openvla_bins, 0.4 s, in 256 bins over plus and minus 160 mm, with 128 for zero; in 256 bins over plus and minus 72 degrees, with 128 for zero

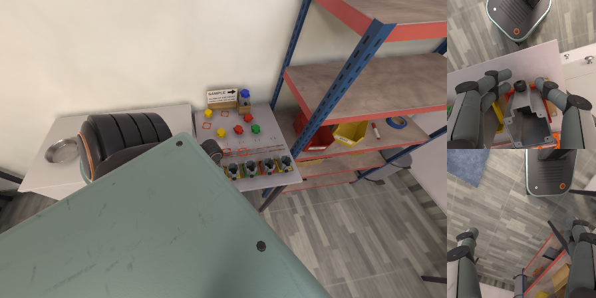R 262 533 485, 1 54 84, -63 -65 42, 126, tips 0 -75 146, 12 74 147, -12 74 147. L -39 162 793, 2 66 75, -98 -13 14, 34, tips 0 29 145, 12 -22 146, -12 -24 147. Base. Head 51 57. Camera 795, 0 -54 -84

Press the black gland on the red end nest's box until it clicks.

128 128 128 128 128 128 255 128 128 128 128 128 128 128 128 128 123 143 119 128 108 106 62 128 125 128 128 128 128 128 128 128 128 128 128 128 128
